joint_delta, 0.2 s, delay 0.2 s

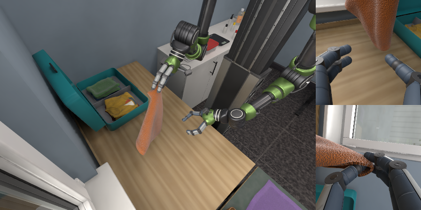R joints -26 -2 137 -7 -101 -4, 530 -29 516, 89 36 -28, 20 23 95, 0, tips 0 -6 145, 12 1 146, -12 3 147. L joints -8 -31 105 75 -57 12, 384 53 227, 80 -37 -47, -42 -91 0, 59, tips 0 39 146, 12 -38 147, -12 -37 147. Torso joints 844. Base. Camera 805 310 942, -41 -49 -77, -79 61 3

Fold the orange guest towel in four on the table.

Rt500533477i500474483m500473483 L499500500499502501501t500500500i500499500m500500500 B500500500
